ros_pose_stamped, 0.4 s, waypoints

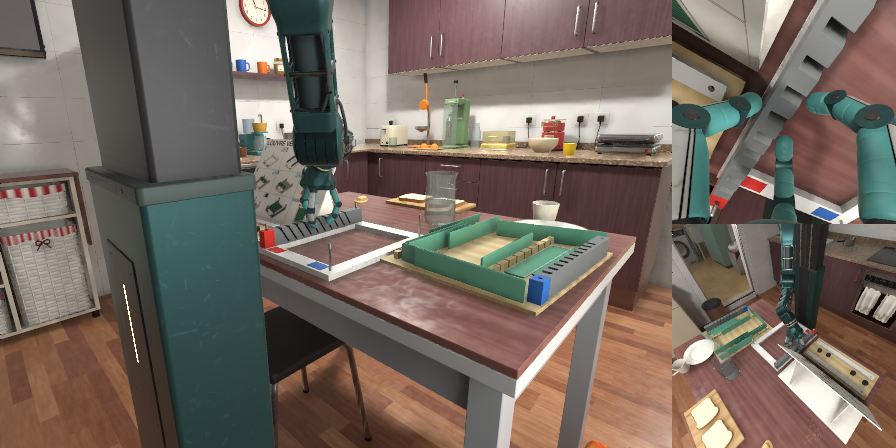R 384 357 57, 0 8 -100, 5 -100 -8, 47, tips 0 -32 153, 28 16 153, -27 16 153. Base. Camera -252 -448 322, 64 73 -26, 75 -66 -2
pose: {position: {x: 0.3844, y: 0.3571, z: 0.0571}, orientation: {x: -0.999, y: -0.025, z: -0.003, w: 0.040}}
gripper: {position: 0.0468}
thumb: {thumb_x: 0.0000, thumb_y: -0.0318, thumb_z: 0.1528}
index: {index_x: 0.0276, index_y: 0.0159, index_z: 0.1525}
middle: {middle_x: -0.0273, middle_y: 0.0158, middle_z: 0.1527}
base: {forward: 0.0000, left: 0.0000, turn_left: 0.000}

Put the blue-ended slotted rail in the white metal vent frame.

pose: {position: {x: 0.4002, y: 0.3103, z: 0.0944}, orientation: {x: -0.999, y: 0.020, z: -0.008, w: 0.031}}
gripper: {position: 0.0478}
thumb: {thumb_x: 0.0000, thumb_y: -0.0328, thumb_z: 0.1528}
index: {index_x: 0.0275, index_y: 0.0158, index_z: 0.1526}
middle: {middle_x: -0.0283, middle_y: 0.0158, middle_z: 0.1527}
